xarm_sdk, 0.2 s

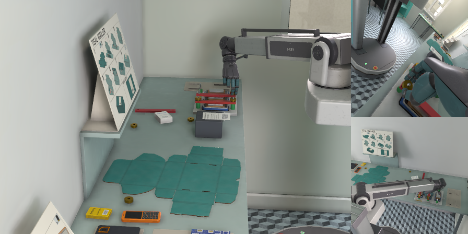R 458 -411 69, -1 0 -100, -24 97 1, 20, tips 15 30 121, 24 64 123, 6 66 123, -9 30 72, -16 31 62. Base. Camera 249 2149 941, 17 -91 -37, -98 -19 0
arm.set_servo_cartesian([458.3, -411.0, 69.0, 179.7, -0.3, -166.1])
arm.set_gripper_position(182)
arm.move_thumb(15.3, 29.9, 121.5)
arm.move_index(23.7, 63.6, 122.7)
arm.move_middle(5.5, 66.1, 122.7)
arm.move_ring(-8.6, 29.8, 72.0)
arm.move_little(-16.5, 31.2, 62.0)
base.move(0.0, 0.0, 0.0)

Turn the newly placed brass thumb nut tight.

arm.set_servo_cartesian([458.7, -411.0, 69.3, 179.7, -0.3, -167.6])
arm.set_gripper_position(48)
arm.move_thumb(17.4, 50.3, 113.5)
arm.move_index(22.1, 52.9, 120.1)
arm.move_middle(5.3, 54.3, 118.4)
arm.move_ring(-8.6, 28.8, 68.0)
arm.move_little(-16.5, 31.2, 58.0)
